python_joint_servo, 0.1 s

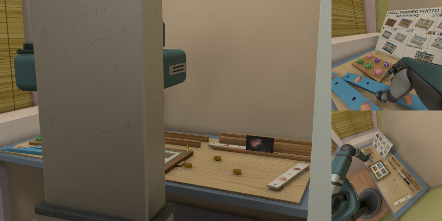R joints -48 82 79 -32 52, 475 520 858, -10 60 -79, 99 16 0, 30, tips 15 16 124, 15 78 125, 6 44 74. Torso joints 847. Base. Camera -751 -404 1259, 91 37 -19, 37 -93 -1
arm.servo_j([-0.843, 1.438, 1.380, -0.561, 0.910])
arm.gripper.move(0.030)
arm.move_thumb(0.015, 0.016, 0.124)
arm.move_index(0.015, 0.078, 0.125)
arm.move_middle(0.006, 0.044, 0.074)
torso.move(0.847)
base.move(0.000, 0.000, 0.000)

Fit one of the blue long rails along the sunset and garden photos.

arm.servo_j([-0.851, 1.471, 1.341, -0.556, 0.913])
arm.move_thumb(0.014, 0.015, 0.124)
arm.move_index(0.016, 0.079, 0.125)
